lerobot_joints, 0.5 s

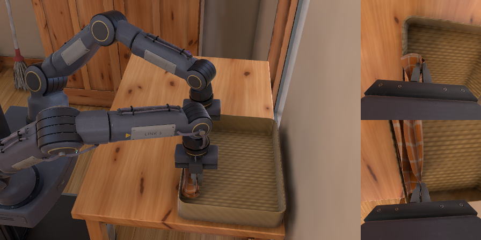R joints -4 49 18 59 -34 78 -67, 613 -138 886, 6 0 -100, 100 2 6, 3. L joints -22 54 -5 54 -17 76 115, 612 54 886, 7 0 -100, 100 2 7, 5. Torso joints 393. Base. Camera 636 -846 1742, -8 74 -67, 99 11 1
{"right_j1.pos": -3.9, "right_j2.pos": 48.9, "right_j3.pos": 17.5, "right_j4.pos": 59.3, "right_j5.pos": -34.4, "right_j6.pos": 77.8, "right_j7.pos": -66.8, "right_grip.pos": 3, "left_j1.pos": -22.3, "left_j2.pos": 53.7, "left_j3.pos": -4.8, "left_j4.pos": 54.1, "left_j5.pos": -17.1, "left_j6.pos": 75.9, "left_j7.pos": 114.6, "left_grip.pos": 4, "t1.pos": 392.7, "forward.pos": 0.0, "left.pos": 0.0, "turn_left.pos": 0.0}

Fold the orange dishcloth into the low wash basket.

{"right_j1.pos": -3.5, "right_j2.pos": 59.5, "right_j3.pos": 16.2, "right_j4.pos": 47.8, "right_j5.pos": -35.5, "right_j6.pos": 76.9, "right_j7.pos": -70.5, "right_grip.pos": 0, "left_j1.pos": -18.6, "left_j2.pos": 64.8, "left_j3.pos": -4.3, "left_j4.pos": 41.0, "left_j5.pos": -17.2, "left_j6.pos": 76.7, "left_j7.pos": 111.6, "left_grip.pos": 6, "t1.pos": 393.1, "forward.pos": 0.1, "left.pos": -0.2, "turn_left.pos": 0.0}
